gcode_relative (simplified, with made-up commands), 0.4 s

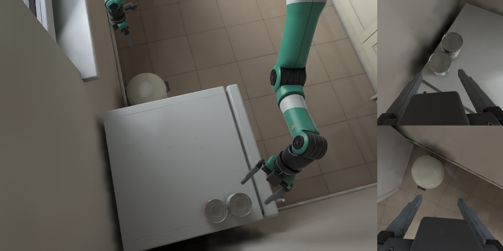R 369 -316 780, 0 0 -100, 0 -100 0, 80. L 349 567 1030, 52 14 -85, 26 -97 0, 80. Base. Camera 549 481 1863, -16 -23 -96, -83 56 1

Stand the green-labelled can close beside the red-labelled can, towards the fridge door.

M2
